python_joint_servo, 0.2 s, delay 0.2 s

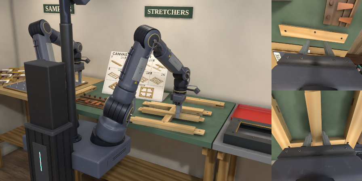R joints -13 13 -40 109 -13 53 64, 368 -380 26, -1 0 -100, -99 -13 1, 33. L joints 2 9 -10 101 -20 67 -91, 402 339 90, 0 0 -100, -100 -5 0, 50. Torso joints 453. Base. Camera -885 -812 560, 84 46 -30, 49 -87 2
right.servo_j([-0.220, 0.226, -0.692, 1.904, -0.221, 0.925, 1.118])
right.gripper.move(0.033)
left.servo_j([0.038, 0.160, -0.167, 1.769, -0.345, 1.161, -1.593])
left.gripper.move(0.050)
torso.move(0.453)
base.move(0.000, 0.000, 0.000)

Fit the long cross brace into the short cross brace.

right.servo_j([-0.212, 0.231, -0.692, 1.906, -0.215, 0.917, 1.110])
right.gripper.move(0.024)
